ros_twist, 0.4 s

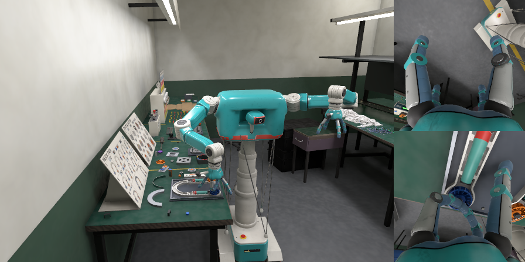R 545 -288 832, 0 0 -100, -89 45 0, 0, tips 0 -4 111, 84 0 118, 0 5 111, -83 0 118. L 394 360 1071, 0 0 -100, 0 -100 0, 126, tips 0 73 123, 73 0 123, 0 -73 123, -73 0 123. Base. Camera 1736 -408 1516, -95 3 -30, 4 100 -2

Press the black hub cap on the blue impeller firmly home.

right_twist: {linear: {x: 0.000, y: 0.001, z: -0.022}, angular: {x: 0.00, y: 0.00, z: 0.00}}
right_gripper: {position: 0.000}
right_thumb: {thumb_x: 0.000, thumb_y: 0.000, thumb_z: 0.000}
right_index: {index_x: 0.000, index_y: 0.000, index_z: 0.000}
right_middle: {middle_x: 0.000, middle_y: 0.000, middle_z: 0.000}
right_ring: {ring_x: 0.010, ring_y: 0.000, ring_z: 0.007}
left_twist: {linear: {x: 0.000, y: 0.000, z: 0.000}, angular: {x: 0.00, y: 0.00, z: 0.00}}
left_gripper: {position: 0.126}
left_thumb: {thumb_x: 0.000, thumb_y: 0.000, thumb_z: 0.000}
left_index: {index_x: 0.000, index_y: 0.000, index_z: 0.000}
left_middle: {middle_x: 0.000, middle_y: 0.000, middle_z: 0.000}
left_ring: {ring_x: 0.000, ring_y: 0.000, ring_z: 0.000}
cmd_vel: {linear: {x: 0.000, y: 0.000}, angular: {z: 0.000}}
